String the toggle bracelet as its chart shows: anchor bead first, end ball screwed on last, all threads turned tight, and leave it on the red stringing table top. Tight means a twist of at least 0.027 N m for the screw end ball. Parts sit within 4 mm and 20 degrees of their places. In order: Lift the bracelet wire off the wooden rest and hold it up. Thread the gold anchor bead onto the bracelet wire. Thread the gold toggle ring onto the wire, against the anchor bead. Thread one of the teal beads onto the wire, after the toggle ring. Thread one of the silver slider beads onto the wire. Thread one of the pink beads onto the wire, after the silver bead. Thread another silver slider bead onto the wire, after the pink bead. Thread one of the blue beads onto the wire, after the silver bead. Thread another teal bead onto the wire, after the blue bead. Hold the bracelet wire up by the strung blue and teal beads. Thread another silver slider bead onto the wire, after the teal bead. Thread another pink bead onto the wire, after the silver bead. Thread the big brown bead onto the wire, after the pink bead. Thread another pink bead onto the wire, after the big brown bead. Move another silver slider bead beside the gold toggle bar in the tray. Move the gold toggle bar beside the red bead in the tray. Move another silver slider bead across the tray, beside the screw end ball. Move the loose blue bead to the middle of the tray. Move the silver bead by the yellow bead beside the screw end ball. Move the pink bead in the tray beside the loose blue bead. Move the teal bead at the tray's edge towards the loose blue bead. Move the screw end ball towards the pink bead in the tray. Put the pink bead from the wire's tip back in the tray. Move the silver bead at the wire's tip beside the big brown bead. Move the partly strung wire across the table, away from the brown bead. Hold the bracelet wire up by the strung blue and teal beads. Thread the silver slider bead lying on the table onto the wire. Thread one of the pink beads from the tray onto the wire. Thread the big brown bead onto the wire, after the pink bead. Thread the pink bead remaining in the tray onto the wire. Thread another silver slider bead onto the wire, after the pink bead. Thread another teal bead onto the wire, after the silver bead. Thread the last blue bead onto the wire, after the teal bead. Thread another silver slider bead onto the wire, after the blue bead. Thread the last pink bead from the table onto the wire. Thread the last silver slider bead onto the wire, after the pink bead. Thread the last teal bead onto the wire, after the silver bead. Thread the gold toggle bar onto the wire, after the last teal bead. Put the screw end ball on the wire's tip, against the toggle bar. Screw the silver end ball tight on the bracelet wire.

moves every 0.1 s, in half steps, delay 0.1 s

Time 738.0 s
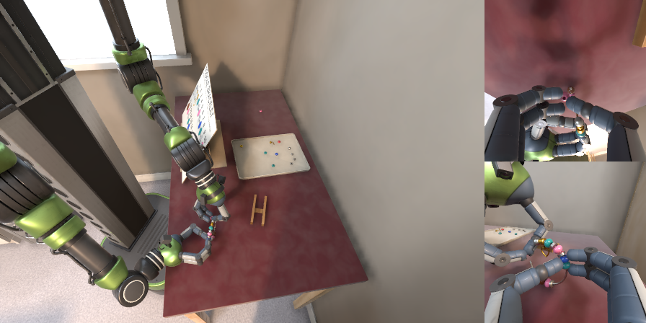C550 R479667313596499529528484406005t500488628i512511630m488510631e387597310 L478670329497596471588488455002t500510629i512488631m488493630e415598422

hold
hold
hold
hold
hold
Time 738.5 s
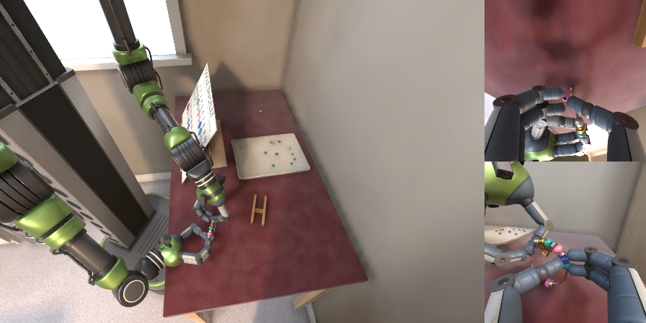C550 R479667313596499529528484406005t500488628i512511630m488510631e387597310 L478670329497596471588488455002t500510630i512488631m488493630e415598422

hold
hold
hold
hold
hold
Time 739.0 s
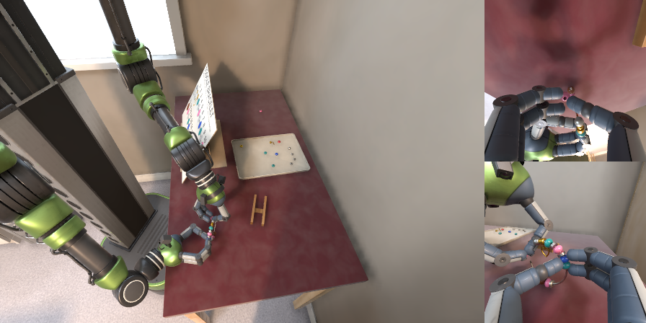C550 R479667313596499529528484406005t500488628i512511630m488510631e387597310 L478670329497596471588488455003t500510630i512488631m488493630e415598422

hold
hold
hold
hold
hold
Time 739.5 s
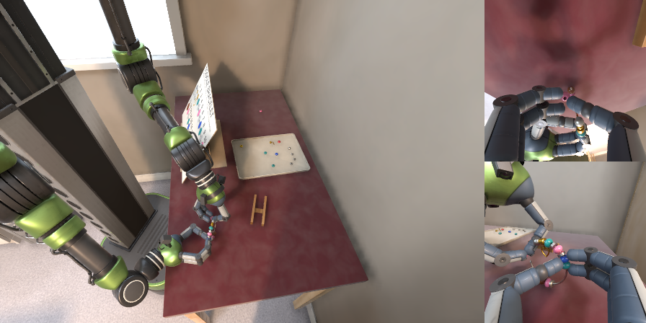C550 R479667313596499529528484406005t500488628i512511630m488510631e387597310 L478670329497596471588488455003t500510630i512488631m488493630e415598422

hold
hold
R498500501 L498500501
R498504501 L498502501
R498506501 L498504501
